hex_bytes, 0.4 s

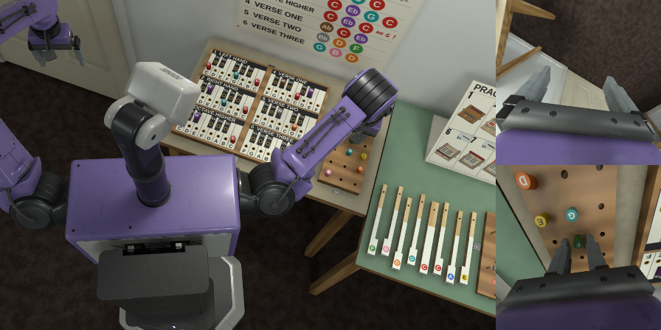R 446 1238 660, 0 100 0, -94 0 33, 29. L -425 1036 758, 0 100 0, -100 0 -8, 94. Base. Camera 1290, 7 91 41, 100 -8 0

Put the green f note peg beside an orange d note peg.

7FD7FF856800800800AFD800800800800800800000800800800
